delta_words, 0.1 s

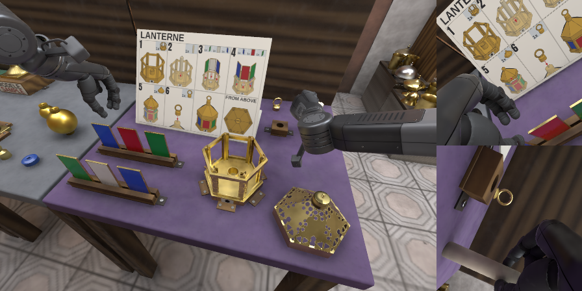R 288 363 519, 77 31 56, -59 0 81, 8, tips 16 31 124, 16 62 126, 6 45 63, -10 43 56, -22 42 50. L -271 273 413, 0 100 0, -24 0 -97, 19, tips 15 -29 125, 24 -64 126, 6 -64 125, -10 -40 66, -21 -39 60. Base. Head 6 32. Camera 450, -2 70 71, 100 2 0

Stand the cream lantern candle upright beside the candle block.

R down 1 tipaway 0 open 1t500500500i500501500m500500500r500500500l500500500 L right 0 close 1t500500500i500500500m500500500r500500500l500500500 B500500500 E500500
